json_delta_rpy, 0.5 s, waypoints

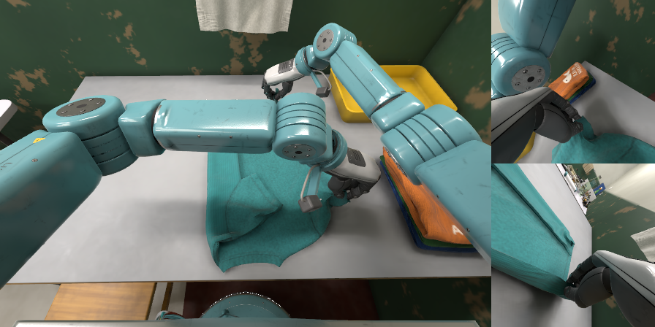R 714 -90 44, 30 -3 -95, 21 98 4, 0, tips 16 42 122, 21 56 125, 5 54 124. L 372 -193 83, 2 -10 -99, -10 99 -10, 0, tips 18 -43 123, 22 -57 126, 5 -52 123. Base. Head 0 56. Camera 180 0 472, 56 0 -83, 0 -100 0

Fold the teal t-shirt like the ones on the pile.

{"right": {"position": {"x": -1.7, "y": 14.4, "z": 9.8}, "rotation": {"roll": -1.1, "pitch": -2.2, "yaw": -0.6}, "thumb": {"thumb_x": 0.2, "thumb_y": 6.1, "thumb_z": -2.5}, "index": {"index_x": -0.8, "index_y": -6.2, "index_z": -2.3}, "middle": {"middle_x": 0.1, "middle_y": -1.4, "middle_z": -0.6}}, "left": {"position": {"x": 5.2, "y": 40.9, "z": 34.9}, "rotation": {"roll": -3.7, "pitch": -0.7, "yaw": -3.0}, "thumb": {"thumb_x": 0.2, "thumb_y": -20.9, "thumb_z": -10.1}, "index": {"index_x": -3.0, "index_y": 19.0, "index_z": -8.0}, "middle": {"middle_x": 0.2, "middle_y": 3.6, "middle_z": -2.4}}, "base": {"forward": -0.2, "left": -0.1, "turn_left": 0.0}, "head": {"pan": 0.0, "tilt": -0.1}}
